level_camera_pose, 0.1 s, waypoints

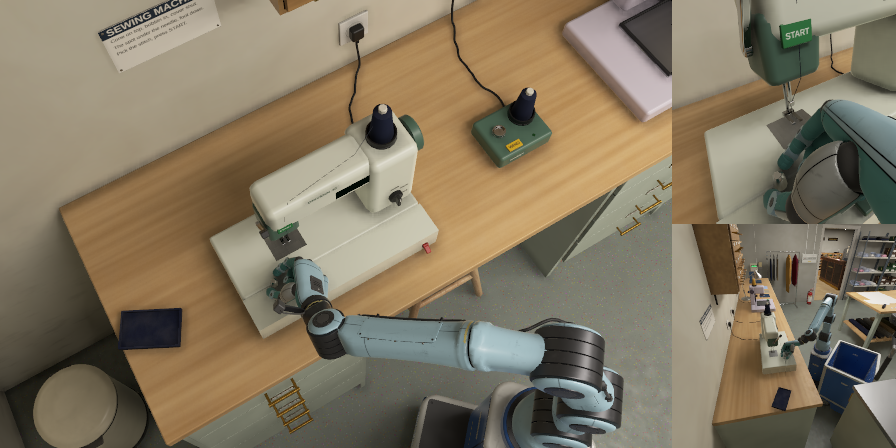R -179 1445 495, -64 75 17, 26 0 97, 15, tips 18 32 148, 18 78 149, 7 52 88, -12 48 79, -25 46 71. Camera 2432, -3 92 40, 100 3 0
R455861374436575517526500597015t500500500i500500500m500500500r500500500l500500500

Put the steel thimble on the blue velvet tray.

R455861374435574517526500597007t500504500i501492500m500500501
